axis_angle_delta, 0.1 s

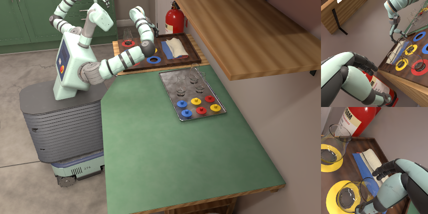R 603 45 120, 0 0 -100, 99 17 0, 66, tips 13 0 104, 18 78 106, 4 79 105. L 396 388 221, 34 -25 -91, -73 53 -42, 52, tips 13 -7 105, 18 -71 106, 4 -72 106. Base. Camera 3 -1502 943, 30 70 -65, 92 -40 0

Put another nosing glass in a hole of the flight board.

right position: 0.0 -0.1 1.8; rotation: -0.50 -0.81 0.30 0.1; gripper: 6.6; thumb: 0.0 0.0 0.0; index: 0.0 -0.1 0.0; middle: 0.0 0.0 0.0
left position: 0.0 0.0 0.0; gripper: 5.2; thumb: 0.0 0.0 0.0; index: 0.0 0.0 0.0; middle: 0.0 0.0 0.0
base: 0.0 0.0 0.0
